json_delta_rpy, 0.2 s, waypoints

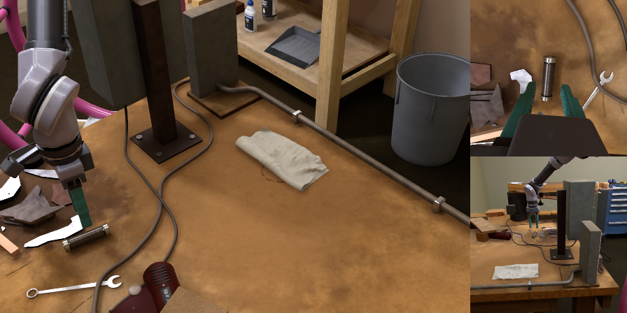R 253 -843 816, 0 0 -100, 59 -81 0, 36. Camera 635 -1478 1514, -12 75 -65, 99 12 -4

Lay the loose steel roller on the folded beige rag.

{"arm": {"position": {"x": -1.6, "y": -0.2, "z": -16.5}, "grip": 0.38}}
